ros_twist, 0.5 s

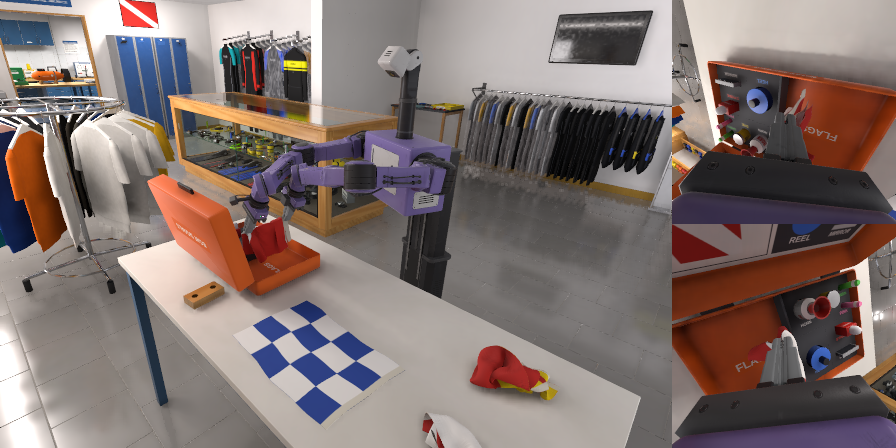R 634 -80 185, 26 -35 -90, 22 -89 41, 2. L 469 -142 185, 18 -38 -91, -26 87 -41, 3. Base. Camera 842 1190 776, -37 -83 -41, -92 39 2

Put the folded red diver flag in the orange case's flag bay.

right_twist: {linear: {x: -0.001, y: 0.004, z: -0.091}, angular: {x: -0.01, y: -0.01, z: 0.00}}
right_gripper: {position: 0.003}
left_twist: {linear: {x: -0.002, y: 0.006, z: -0.091}, angular: {x: -0.02, y: -0.01, z: 0.00}}
left_gripper: {position: 0.003}
cmd_vel: {linear: {x: 0.000, y: 0.000}, angular: {z: 0.000}}
